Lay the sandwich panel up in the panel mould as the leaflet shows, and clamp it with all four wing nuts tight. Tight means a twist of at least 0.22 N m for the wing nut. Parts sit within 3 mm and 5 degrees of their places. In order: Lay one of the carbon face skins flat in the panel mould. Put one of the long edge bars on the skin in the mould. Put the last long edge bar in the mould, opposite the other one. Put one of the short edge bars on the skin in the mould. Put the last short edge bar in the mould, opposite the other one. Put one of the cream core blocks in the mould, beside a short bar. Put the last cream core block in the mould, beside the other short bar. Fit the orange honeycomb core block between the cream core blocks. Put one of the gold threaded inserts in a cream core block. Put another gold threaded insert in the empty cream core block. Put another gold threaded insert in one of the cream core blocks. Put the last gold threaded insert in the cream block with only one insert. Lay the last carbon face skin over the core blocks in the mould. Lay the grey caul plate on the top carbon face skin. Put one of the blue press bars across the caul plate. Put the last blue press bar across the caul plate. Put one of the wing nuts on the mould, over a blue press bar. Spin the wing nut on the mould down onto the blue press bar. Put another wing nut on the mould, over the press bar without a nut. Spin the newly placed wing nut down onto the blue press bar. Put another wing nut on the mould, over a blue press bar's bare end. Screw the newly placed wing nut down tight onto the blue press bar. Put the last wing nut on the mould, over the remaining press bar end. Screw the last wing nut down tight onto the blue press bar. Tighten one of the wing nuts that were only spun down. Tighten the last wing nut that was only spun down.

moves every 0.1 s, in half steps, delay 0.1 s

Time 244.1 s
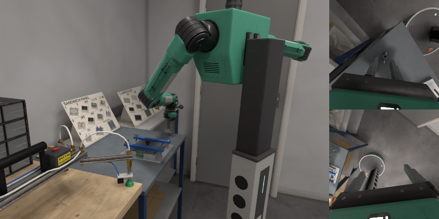C514 R629533652500600500593500536110e712500613 L512636627500600500537500407034e483563540

L502536496
L501522498
L499510497
hold
hold
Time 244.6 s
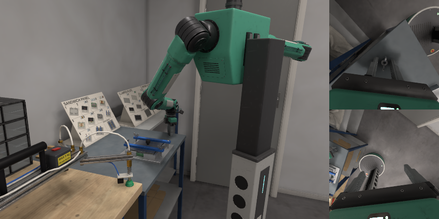C514 R629533652500600500593500536110e712500613 L512644626500600500537500407034e486564540

L500498496500500500466
hold
L501498498
hold
hold
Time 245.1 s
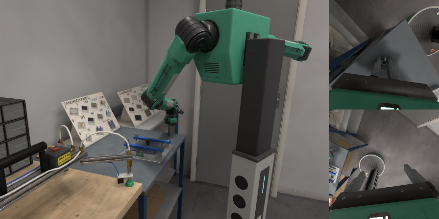C514 R629533652500600500593500536110e712500613 L512645626500600500537500407017e486564540

L499498497
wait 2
L499472493
L499448481
L496446445500498500500
L494460410498496499500
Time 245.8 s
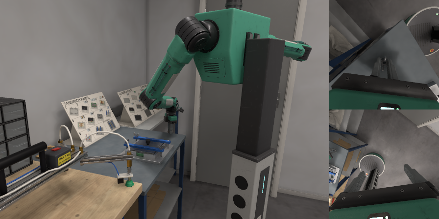C514 R629533652500600500593500536110e711500613 L512639625500600500537500407017e483563539

L493468389498496499500e451516407
L493472384498496499500e457514404
L493474384498496499500
L493476384498496499500
L493476384498496499500
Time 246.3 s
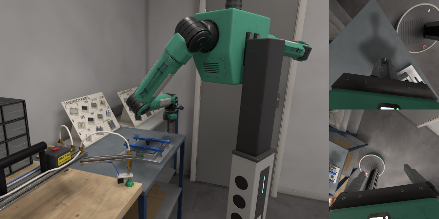C514 R629533652500600500593500536110e712500613 L510630599500600500540500408017e470566515

L493476384
L493476384500496500500
L493480389
L494492410498496499500
L496504436
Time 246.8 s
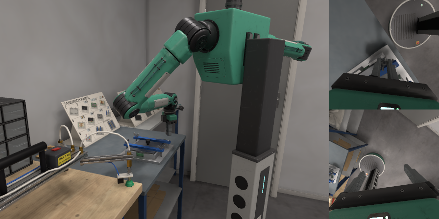C514 R629533652500600500593500536110e711500613 L507624570500600501543501410017e460563490

L499510465
L500508487
L499506497
hold
L501502498
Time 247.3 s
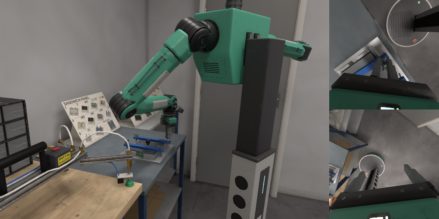C514 R629533652500600500593500536110e711500613 L507626561500600500544500410017e459561483

Le505506498
hold
L499498497
hold
L499500497502498501500
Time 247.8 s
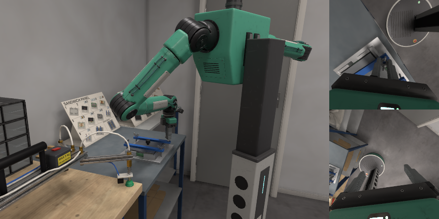C514 R629533652500600500593500536110e711500613 L507627561500600500544500410017e459562482

L500502496504498502500
L500504496504498502500
L498506495
L497508496
L499508497
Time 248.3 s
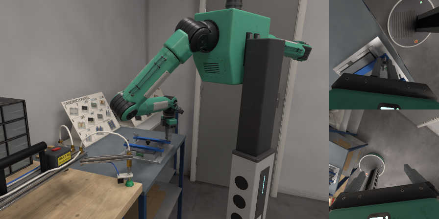C514 R629533652500600500593500536110e711500613 L507628561499600501545502411017e460562481

L501508498
L499508497
L499498497
hold
hold
hold
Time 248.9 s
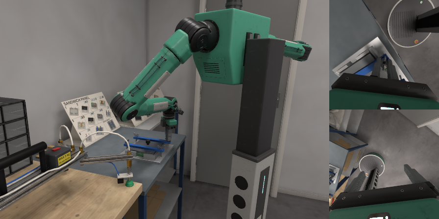C514 R629533652500600500593500536110e711500613 L507629561499600501545502411017e460562481

hold
hold
L499500497500542500500
L497502496500586500500
L497502496500604500500
L497502496500604500500
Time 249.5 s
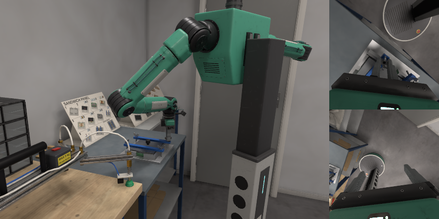C514 R629533652500600500593500536110e711500613 L507629561500600501508501400017e457559484

L498502495499604502500
L498502495499606502500
L497502494500606500500
L497502494500598500500
L497498494499562502500
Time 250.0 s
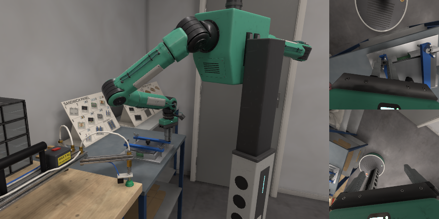C514 R629533652500600500593500536110e711500613 L507629561500600501423501436017e448550493

L497496494499524502500
L497494494
hold
hold
L500498496500500500500
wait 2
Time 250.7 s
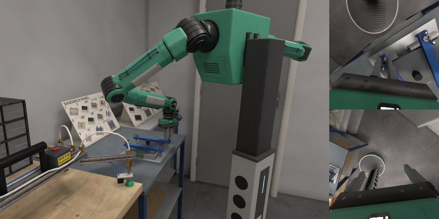C514 R629533652500600500593500536110e712500613 L507629562500600501412501452017e446547496

hold
L499498497
hold
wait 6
L499498497500500500523
hold
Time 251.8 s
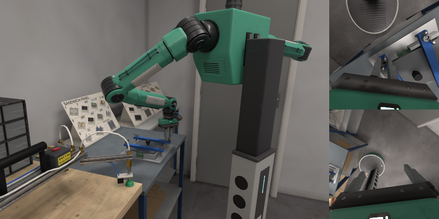C514 R629533652500600500593500536110e711500613 L507629562500600501412501452017e446547496

hold
L501500498
L502498501500498500500
L500490521499486502500
L501482544498474504500
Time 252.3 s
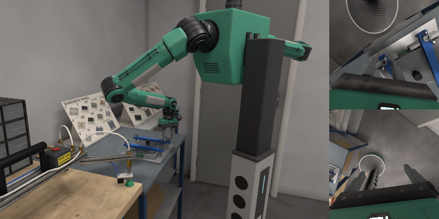C514 R629533652500600500593500537110e712500613 L507629562500600501413500451040e446547496

L513484546499466502500
L528492531500464500500
L538498502500464500500
L543500480502466501500
L529500463502466501500
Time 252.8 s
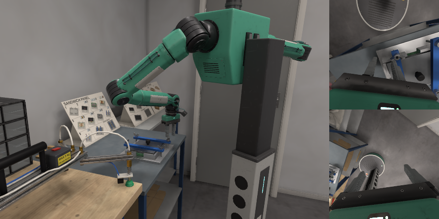C514 R629533653500600500593500537110e711500613 L511626570499600499430499428040e451552503

L518500455501464498500
L482498463501464498500
L458500477501464498500
L442500498500464500500
L440500517499464502500
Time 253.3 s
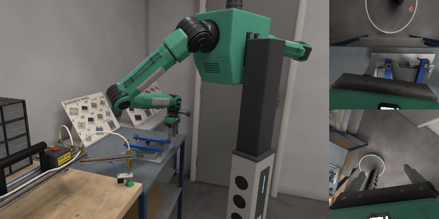C514 R630533652500600500593500536110e712500613 L510626563499600501459500409040e451554492

L456500535499464502500
L484500541500466500500
L515500535500466500500
L536498522502466501500
L544498499502464501500
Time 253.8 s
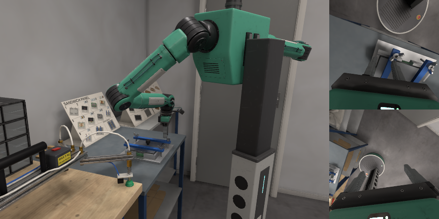C514 R629533652500600500593500537110e711500613 L504626570499600499487499401040e453556495

L543498480503464499500
L520500463501464498500
L493500455500466500500
L466500458500466500500
L447500468500464500500
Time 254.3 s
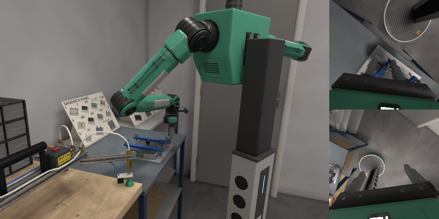C514 R630533652500600500593500536110e712500613 L510626566499600500519500402039e458561490

L440500490500464500500
L449500511500466500500
L477500529500466500500
L501500539501464503500
L525498534501464503500e533534527
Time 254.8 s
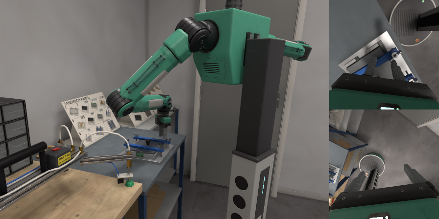C514 R629533652500600500593500537110e711500613 L499627565500600500550500413041e456559484

L540498522502466501500
L540498497503466499500
L531500472500464500500
L508500452500464500500
L489500441501466498500
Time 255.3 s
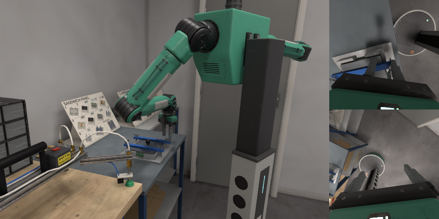C514 R629533653500600500593500536110e711500613 L506627568498600500575501434039e464566486

L468500446501466498500
L455500462500464500500
L457500490499464502500
L467500518499466502500
L485498540500466500500
